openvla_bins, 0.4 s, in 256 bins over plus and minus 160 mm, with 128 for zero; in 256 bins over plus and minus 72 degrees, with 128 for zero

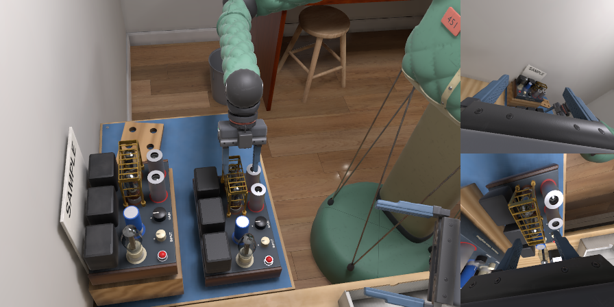R 26 34 1078, -2 87 49, 99 -6 16, 63. L 207 132 601, -96 -16 22, 21 -95 25, 110. Base. Camera 1061, 4 -62 -78

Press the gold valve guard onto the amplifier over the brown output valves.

170 103 97 135 114 144 147 128 128 128 128 128 128 255 128 128 128
